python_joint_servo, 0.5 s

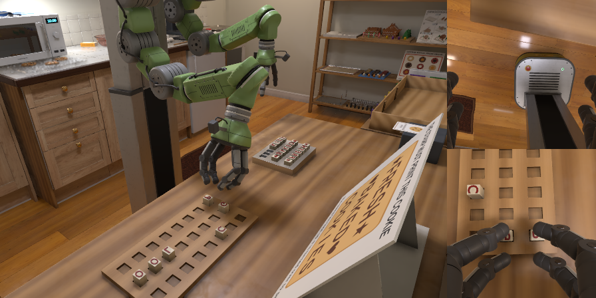R joints 16 -10 57 61 105 130 -61, 465 -429 76, -8 -46 -89, -99 17 1, 24, tips 18 -20 147, 18 20 147, -18 20 146, -18 -20 147. L joints -3 -59 89 86 113 156 -154, 343 181 127, 0 0 -100, 0 -100 0, 126, tips 18 74 147, 18 -74 147, -18 -74 147, -18 74 147. Torso joints 767. Base. Camera 773 -978 486, -42 78 -46, 89 46 -2
right.servo_j([0.280, -0.170, 0.993, 1.062, 1.829, 2.264, -1.067])
right.gripper.move(0.024)
right.move_thumb(0.018, -0.020, 0.147)
right.move_index(0.018, 0.020, 0.147)
right.move_middle(-0.018, 0.020, 0.146)
right.move_ring(-0.018, -0.020, 0.147)
left.servo_j([-0.060, -1.023, 1.551, 1.494, 1.969, 2.728, -2.683])
left.gripper.move(0.126)
left.move_thumb(0.018, 0.074, 0.147)
left.move_index(0.018, -0.074, 0.147)
left.move_middle(-0.018, -0.074, 0.147)
left.move_ring(-0.018, 0.074, 0.147)
torso.move(0.767)
base.move(0.000, 0.000, 0.000)

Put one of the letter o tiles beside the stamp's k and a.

right.servo_j([0.540, 0.030, 0.859, 0.969, 2.005, 2.036, -1.144])
right.move_middle(-0.018, 0.020, 0.147)
left.servo_j([-0.061, -1.023, 1.552, 1.493, 1.968, 2.728, -2.683])
